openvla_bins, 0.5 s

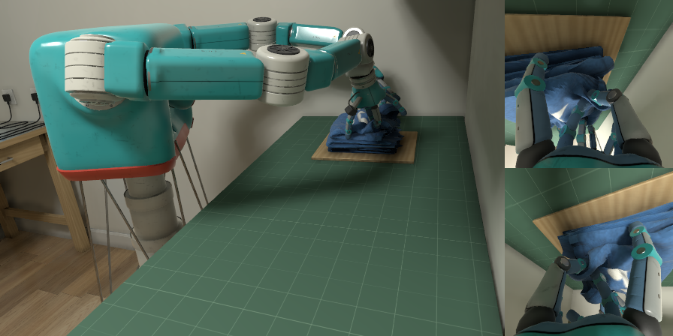R 320 -114 1018, 39 73 56, -13 -55 82, 0, tips 0 -6 120, 75 0 122, 0 5 119, -75 0 122. L 358 -164 1107, 28 95 -12, 92 -23 32, 0, tips 0 7 121, 75 0 122, 0 -6 120, -83 0 119. Base. Camera 393, -11 -92 -37

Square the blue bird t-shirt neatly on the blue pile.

128 127 128 128 128 128 0 128 128 128 128 128 128 128 128 128 128 128 128 132 132 135 128 103 132 0 128 128 128 128 128 128 128 128 128 128 128 128 128 128 128
